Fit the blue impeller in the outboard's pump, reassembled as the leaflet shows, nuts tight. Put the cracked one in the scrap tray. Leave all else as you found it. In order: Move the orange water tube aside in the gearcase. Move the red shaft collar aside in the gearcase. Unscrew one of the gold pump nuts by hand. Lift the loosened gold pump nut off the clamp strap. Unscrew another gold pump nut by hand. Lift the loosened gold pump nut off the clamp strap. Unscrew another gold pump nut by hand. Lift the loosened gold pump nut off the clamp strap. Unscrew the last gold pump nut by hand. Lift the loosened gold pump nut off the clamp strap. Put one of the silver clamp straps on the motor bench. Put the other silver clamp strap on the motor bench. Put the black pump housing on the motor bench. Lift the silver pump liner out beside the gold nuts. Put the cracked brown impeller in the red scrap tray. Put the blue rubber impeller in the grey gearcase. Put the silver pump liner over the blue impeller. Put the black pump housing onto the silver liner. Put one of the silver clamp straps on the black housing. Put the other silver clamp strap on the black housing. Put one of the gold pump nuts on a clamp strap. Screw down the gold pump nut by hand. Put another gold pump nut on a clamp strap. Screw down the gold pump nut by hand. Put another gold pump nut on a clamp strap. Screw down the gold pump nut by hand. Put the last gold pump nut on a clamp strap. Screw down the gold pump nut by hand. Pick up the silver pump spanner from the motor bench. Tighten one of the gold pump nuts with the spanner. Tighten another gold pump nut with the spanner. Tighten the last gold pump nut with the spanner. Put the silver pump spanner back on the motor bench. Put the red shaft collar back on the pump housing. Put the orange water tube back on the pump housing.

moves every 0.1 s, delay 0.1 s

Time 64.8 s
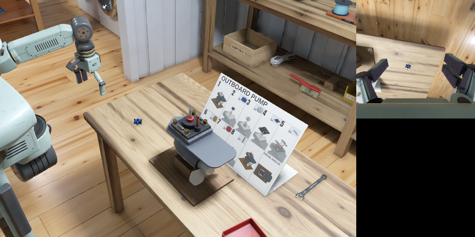C539 R417689530500600500427500568120e340650489

hold
R503496499
R507491496
R514486493
R520481489
R526478486
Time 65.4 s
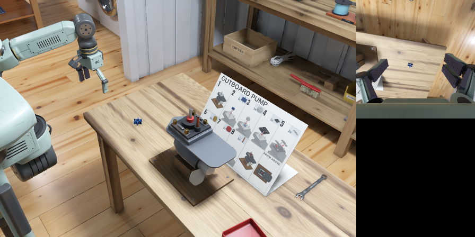C539 R422685528500600500427500568120e342647490

R531477484
R532478484
R528482486
R522488488e517487503
R516494491
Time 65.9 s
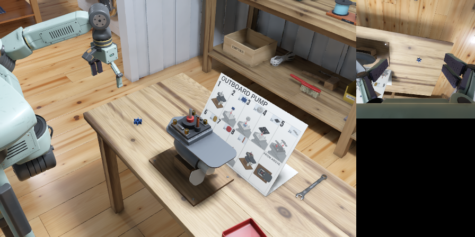C539 R436674520500600500426500568120e354639494

R510497495
hold
hold
hold
Re500505503
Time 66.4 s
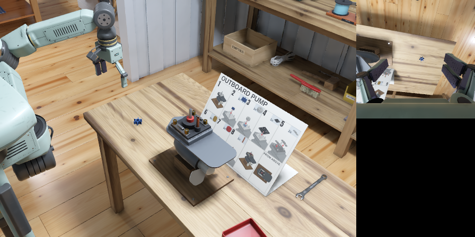C539 R441672518500600500427500568120e357636495

Re502511507
hold
hold
Re501503502
hold
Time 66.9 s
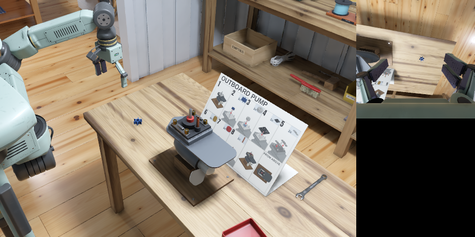C539 R441672518500600500427500568120e358639497

hold
hold
B500499499
B500494496
B500486490
B500477485
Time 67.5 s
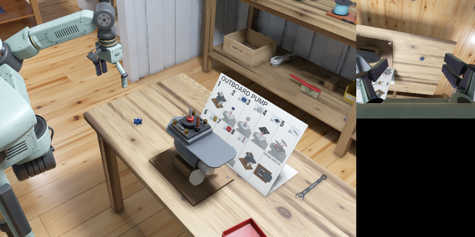C539 R442672517500600500427500568120e359640496

B500471481
B500466478
B499463475
B499463475
B499465476
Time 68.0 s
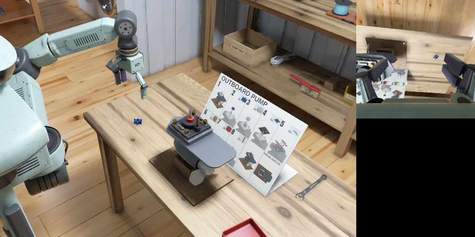C539 R461672502500600500431500573120e379640485

B500469479
B500474482
B500481487
B500489492
hold
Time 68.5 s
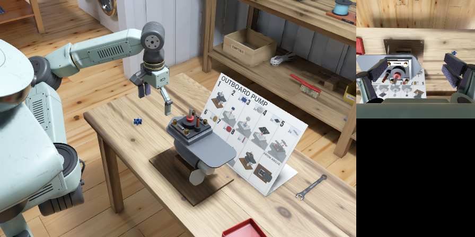C539 R484672479500600500438500578120e398640472

hold
hold
hold
hold
R507496499500500500460
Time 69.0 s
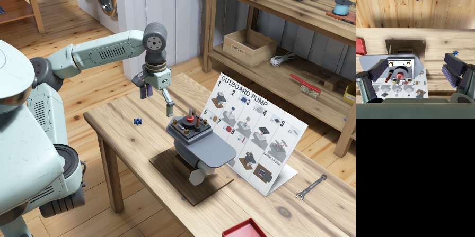C539 R484672479500600500438500579120e399640471

R515492497500500500460
R525491494500500500460
R535491492500500500460
R543491490500500500460
R548492489500500500460
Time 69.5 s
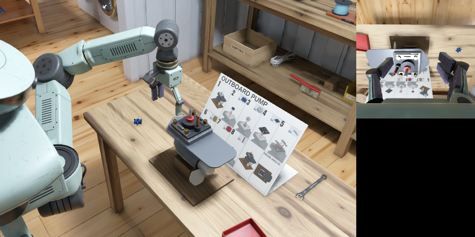C539 R495669476500600500438500579097e410637472

R545495489500500499460
R538499491501500499460
R526502494501500499460
R516504496500500499462
R507503499e505498499
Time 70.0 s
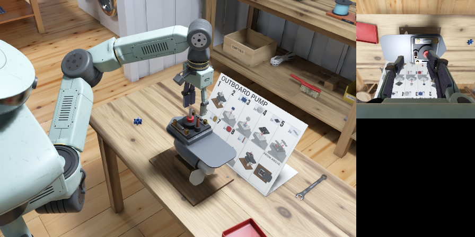C539 R515667472499600500438500579056e431634472

hold
hold
hold
hold
hold
R500500500
